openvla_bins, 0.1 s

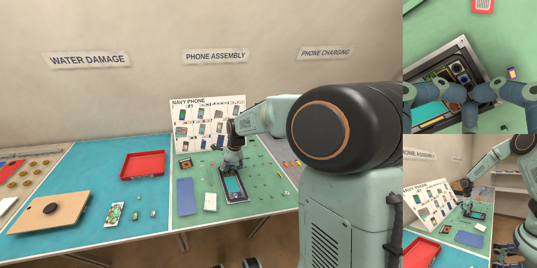R 138 170 667, 0 77 63, 77 -40 49, 9, tips 0 -13 132, 11 6 132, -11 6 132. Base. Camera 576, 0 -77 -64

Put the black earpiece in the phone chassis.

128 128 128 128 128 128 0 128 128 128 128 128 128 128 128 128 128 128 128
